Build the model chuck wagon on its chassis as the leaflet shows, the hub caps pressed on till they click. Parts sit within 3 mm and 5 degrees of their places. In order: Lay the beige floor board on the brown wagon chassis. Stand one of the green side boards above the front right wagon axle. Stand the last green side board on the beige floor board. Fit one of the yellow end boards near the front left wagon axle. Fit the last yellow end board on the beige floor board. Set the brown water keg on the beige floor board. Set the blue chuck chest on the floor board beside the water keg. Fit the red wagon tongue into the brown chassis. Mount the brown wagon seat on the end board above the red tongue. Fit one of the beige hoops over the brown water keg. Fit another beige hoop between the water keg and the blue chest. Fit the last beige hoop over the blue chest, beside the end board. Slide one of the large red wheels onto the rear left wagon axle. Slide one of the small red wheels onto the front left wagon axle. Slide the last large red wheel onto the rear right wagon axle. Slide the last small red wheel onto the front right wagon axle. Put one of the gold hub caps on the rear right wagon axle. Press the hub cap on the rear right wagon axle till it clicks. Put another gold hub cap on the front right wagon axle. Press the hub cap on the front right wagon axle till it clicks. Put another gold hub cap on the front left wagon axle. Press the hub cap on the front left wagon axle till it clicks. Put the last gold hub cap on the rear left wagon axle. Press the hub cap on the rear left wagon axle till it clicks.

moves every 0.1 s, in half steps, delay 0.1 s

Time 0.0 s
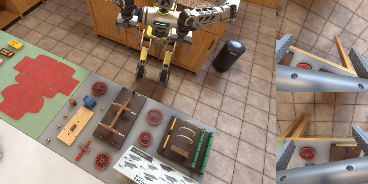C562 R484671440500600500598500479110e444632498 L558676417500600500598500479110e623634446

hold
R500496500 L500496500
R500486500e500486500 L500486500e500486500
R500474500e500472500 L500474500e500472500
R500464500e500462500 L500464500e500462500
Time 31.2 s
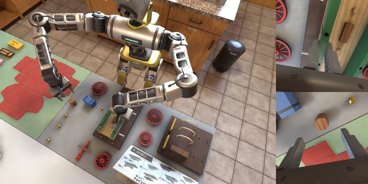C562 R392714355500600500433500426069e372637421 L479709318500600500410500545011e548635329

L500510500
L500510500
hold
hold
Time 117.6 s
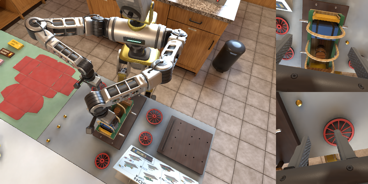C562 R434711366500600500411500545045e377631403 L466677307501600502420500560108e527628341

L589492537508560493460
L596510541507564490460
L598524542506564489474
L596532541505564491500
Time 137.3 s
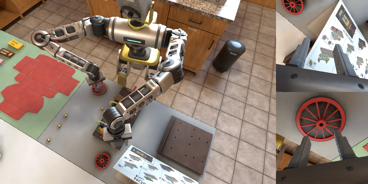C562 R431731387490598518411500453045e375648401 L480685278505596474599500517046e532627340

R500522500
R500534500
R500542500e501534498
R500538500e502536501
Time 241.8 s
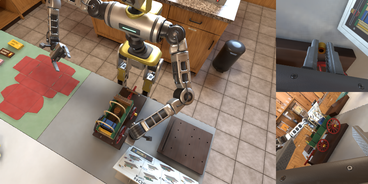C562 R388687394549501413429559461110e379629481 L489736297476597503453491412015e560674337

L526456512492534519500
L529456513489542528500
L532460517488544539500
L535464519487544545500
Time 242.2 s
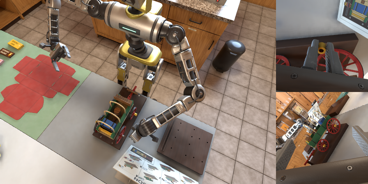C562 R388687394549501413429559461110e379629481 L495726300458591505433472431015e576670341

L539472524485542544500
L546478529482540542500
L552486535471538537500
L558494540461536529500
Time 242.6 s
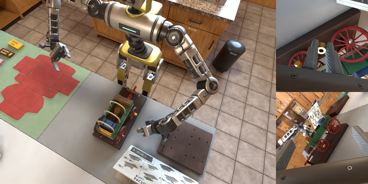C562 R388687394549501413429559461110e379629481 L505721307434575508429442460015e593666352

L558500545452532522500
L556506544446526516500
L551508541447522510500
L544510537451520507500
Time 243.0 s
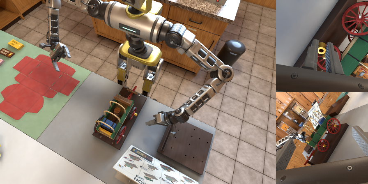C562 R388687394549501413429559461110e379629481 L518722317426567495433426500015e607654363

L536512531456516506500
L530512525462514502500
L523512524465512502500
L523512524465512502500
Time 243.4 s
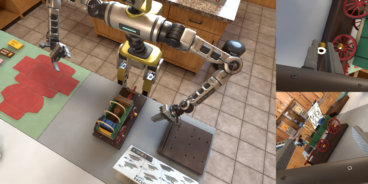C562 R388687394549501413429559461110e379629481 L524724322423562483436429530015e611647368

L528516529459516500500
L535522532449520497500
L536526533443520492500
L535530532442518489500
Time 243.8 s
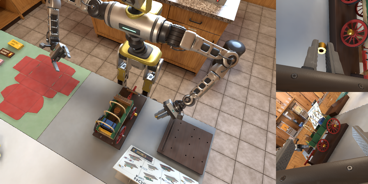C562 R388687394549501413429559461110e379629481 L531728329422556472441448561015e615656388

L528532529442518485500e484556605
L522536526442514480500e474552598
L519536519447510480500
L515536515456506481500
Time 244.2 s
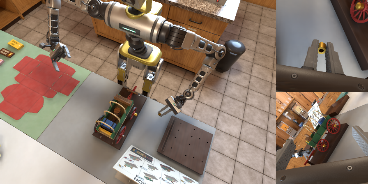C562 R388687394549501413429559461110e379629482 L537736335426551457444487582015e609669411

L507530508473504487500
L501522503
L500514500
L500504500500500500500
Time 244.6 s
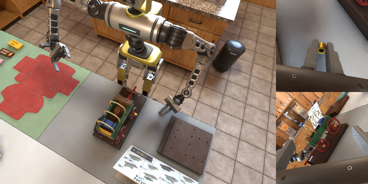C562 R388687394549501413429559461110e379629482 L538741336428550452445500583015e603675417

hold
hold
L500504500
L500508500
L500506500
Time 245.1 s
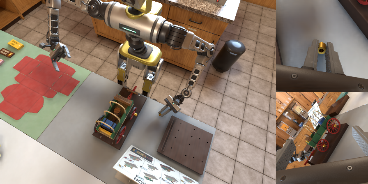C562 R388687394549501413429559461110e379629482 L538742336428550452445500583015e603675417

L500504500500500500512
hold
hold
hold
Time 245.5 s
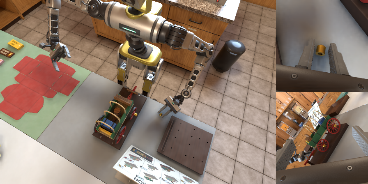C562 R388687394549501413429559461110e379629482 L538743336428550452445500583027e602676417

hold
hold
hold
hold
L502492501
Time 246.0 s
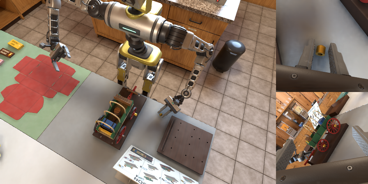C562 R388687394549501413429559461110e379629482 L538742336428550452445500583027e602676417

L504482502
L505468496505500503500
L500454487511502508500
L485448465526504514500
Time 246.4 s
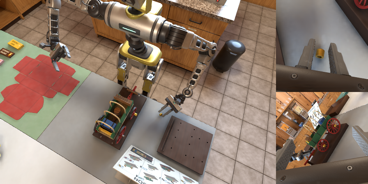C562 R388687394549501413429559461110e379629482 L538736335426550455445495584027e607670415

L468448442541508517511
L460454435548516508500e524454347
L462462445549522494500e506446342
L473474462540522485500e494444365
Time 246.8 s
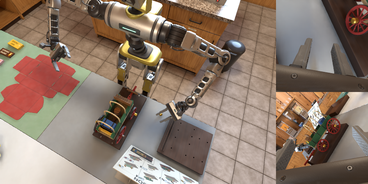C562 R388687394549501413429559461110e379629481 L530726322420556481456464582038e612660383

L483484477530520478500e485462406
L487488486525520475500e475498437
L489492492524522468500e467530452
L488496496524524463500e455554457
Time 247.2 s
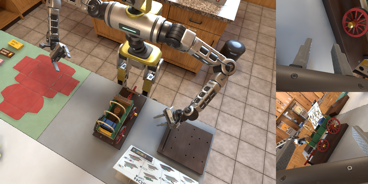C562 R388687394549501413429559461110e379629482 L527723319432572508461454580038e608658367

L488496501524524456500e444554449
L490498506522524451500
L493498512521522445500
L497496519520522442500
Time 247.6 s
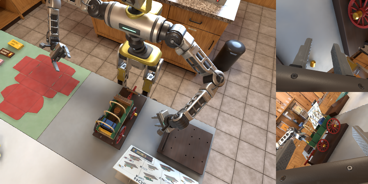C562 R388687394549501413429559461110e379629481 L525723320465588532458455579038e594668355

L505498528511518442500
L514502537500512445500
L533520548486506449500e493490487
L553540554476502453500e518488505
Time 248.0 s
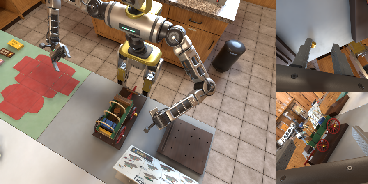C562 R388687394549501413429559461110e379629481 L528725328507594534450474582038e586669347

L558552548475500459500
L550558538480500466500
L531560522489500478500
L511558508
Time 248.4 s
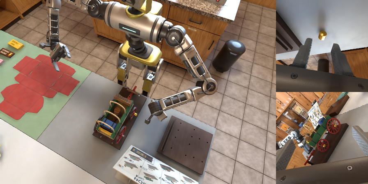C562 R388687394549501413429559461110e379629482 L539737336531593520446500584038e588671351

L501544503
L500528500
L500514500
hold
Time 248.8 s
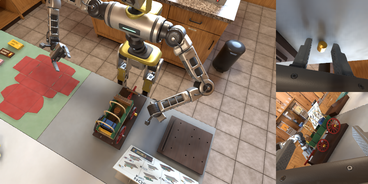C562 R388687394549501413429559461110e379629482 L539744337532593520446500584038e586674351

hold
L500500500500500500470
hold
hold
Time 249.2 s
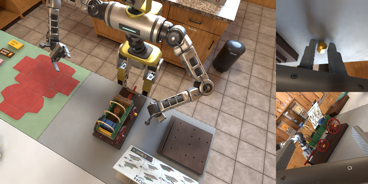C562 R388687394549501413429559461110e379629482 L539744337532593520446500584016e586674352

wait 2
L498494499
L498488499
L496478495500494500500
L490468493500484500500
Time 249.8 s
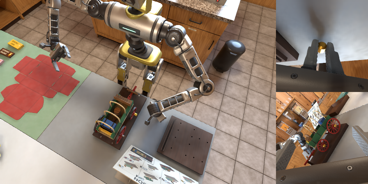C562 R388687394549501413429559461110e379629482 L539742337531593520446500584016e587673351

L480462482500468500500
L470464472500454500500
L461470463500446500500
L457476458500440500500e469496474
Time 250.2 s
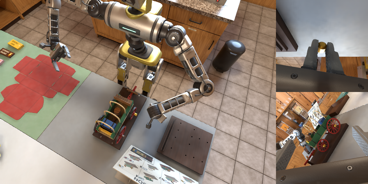C562 R388687394549501413429559461110e379629482 L534735332524593528425500566016e583674348

L451480455500440500500e467496473
L450484454500440500500
L450486454500440500500
L449486452500440500500
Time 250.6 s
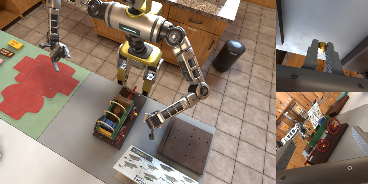C562 R388687394549501413429559461110e379629482 L523730322509593537403500525016e575674343

L448488454500440500500
L448490454498440499500
L446490453498438499500
L446490453500438500500
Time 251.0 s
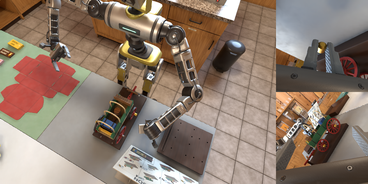C562 R388687394549501413429559461110e379629482 L512728311492593537402500479016e567675340

L444490452499440502500
L444492452499440502500
L442492455500440500500
L442492460498440499500
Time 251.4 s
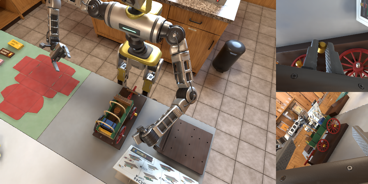C562 R388687394549501413429559461110e379629482 L499726300475592530423500437016e559676338

L444492469498446499500
L447496480500456500500
L458498493500470500500
L474498502500484500500
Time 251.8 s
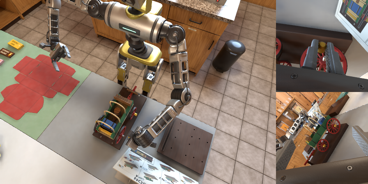C562 R388687394549501413429559461110e379629482 L487724294467592519451500413016e554677338

L487500502
hold
L500500500500500500500
hold
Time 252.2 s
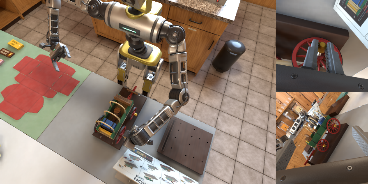C562 R388687394549501413429559461110e379629482 L485724295466592517455500411016e553677338

hold
L498500504502500505500
L494500503504500509500
L491500504503500506500
L491500504503500504500
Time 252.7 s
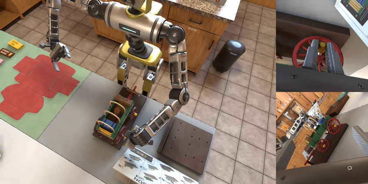C562 R388687394549501413429559461110e379629482 L484724295462591519455500411016e553678338

L491500504
L491500504
L487500507
L486500508
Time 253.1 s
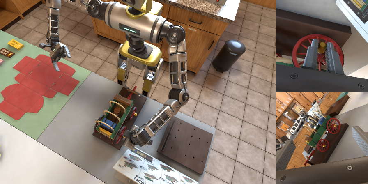C562 R388687394549501413429559461110e379629482 L482724296461590519455500411016e552678338

L494500503
hold
hold
hold
L499500502500500500511
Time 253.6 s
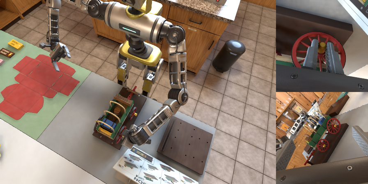C562 R388687394549501413429559461110e379629482 L481724296462590519455500410016e552678338

L502500501
L509500496
L519500490
L523500487
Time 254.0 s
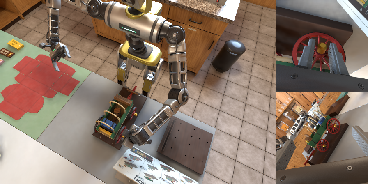C562 R388687394549501413429559461110e379629482 L483724296462590519455500411027e553678338

L522500489e505502503
L513502493
L503504499
L500504500
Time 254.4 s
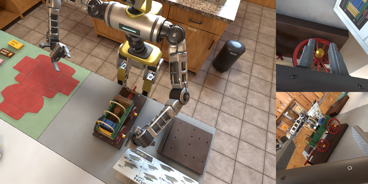C562 R388687394549501413429559461110e379629482 L486725294462590519455500410027e554678339

hold
L500500500500500500473
hold
hold
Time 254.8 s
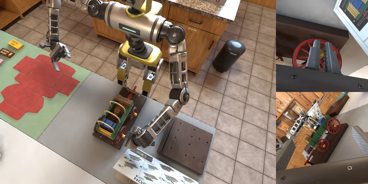C562 R388687394549501413429559461110e379629482 L486725294462590519455500410000e554678339

hold
L497500501
L494500503
L490500506
L487500507
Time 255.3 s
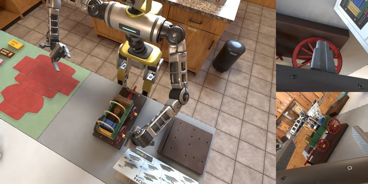C562 R388687394549501413429559461110e379629481 L485725295462590519456500410000e553678339

L485500508
L481500510
L480498512
hold
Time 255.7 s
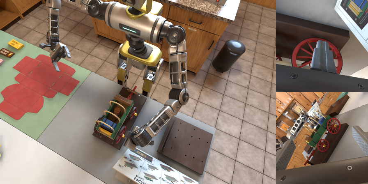C562 R388687394549501413429559461110e379629481 L485725295463591518456500410000e553678339

hold
L473498513
L466496516
hold
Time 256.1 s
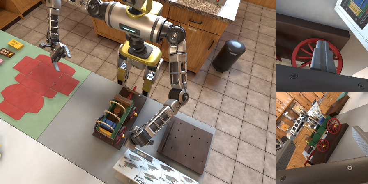C562 R388687394549501413429559461110e379629481 L485726295464592518457500410000e552678339

L468492517
hold
L468494517
L465494518
L459494521
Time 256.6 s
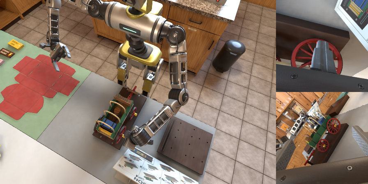C562 R388687394549501413429559461110e379629481 L485726295465592517457500410000e552678339

L453492524
hold
hold
hold
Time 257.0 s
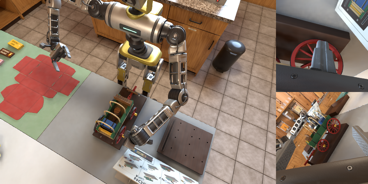C562 R388687394549501413429559461110e379629481 L485726295466593517457501410000e552678339

L460488519
L469486515
L482484508504504514500
L497476501504504514500
L510454494506502515500
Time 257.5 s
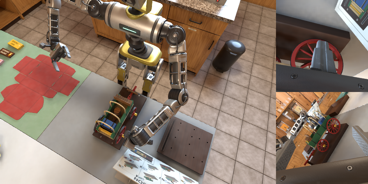C562 R388687394549501413429559461110e379629482 L485726295464592518456501410000e553678339

L516434491508502515500
R501500498 L523418487508500515500
R502500496 L520398488508500518540
L515390494510500519540
